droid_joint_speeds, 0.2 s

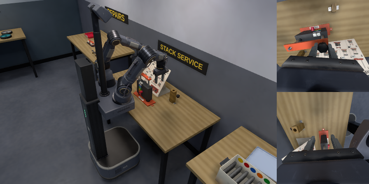R joints 31 17 45 112 -34 65 -60, 388 -211 1040, 0 1 -100, -100 -1 0, 54. L joints -79 52 -76 110 35 61 156, 385 72 1023, 1 0 -100, 23 97 0, 34. Torso joints 559. Base. Camera -499 -1262 1897, 44 68 -58, 84 -54 0

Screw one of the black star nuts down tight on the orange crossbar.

[0.00, 0.00, 0.00, 0.00, 0.00, 0.00, 0.00, 0.50, 0.04, 0.02, 0.05, 0.03, 0.04, -0.07, -0.03, 0.74, 0.000, 0.000, 0.000, 0.00]
